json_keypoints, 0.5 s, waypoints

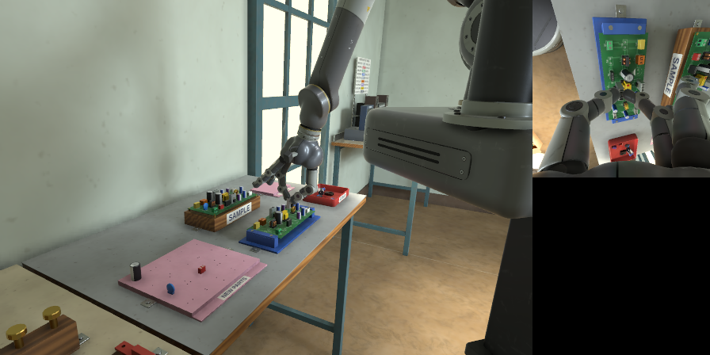R 565 129 111, 19 16 -97, 74 62 25, 3, tips 0 -15 175, 30 103 173, 0 12 177, -30 95 176. Base. Camera -321 455 419, 93 -26 -26, -27 -96 1
{"arm": {"points": [541.5, 109.9, 226.9, 555.8, 122.1, 107.8, 573.2, 136.6, 113.7], "thumb": [0.0, -14.6, 174.9], "index": [30.3, 103.0, 173.4], "middle": [0.0, 12.0, 177.3], "ring": [-30.3, 94.8, 176.2]}, "base": [0.0, 0.0, 0.000]}

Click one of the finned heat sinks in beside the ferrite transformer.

{"arm": {"points": [558.2, 90.4, 184.9, 572.5, 105.3, 66.2, 586.4, 118.8, 71.3], "thumb": [0.0, 7.3, 163.7], "index": [30.3, 107.9, 170.1], "middle": [0.0, -22.0, 157.7], "ring": [-30.3, 94.7, 176.3]}, "base": [0.2, 0.0, 0.000]}
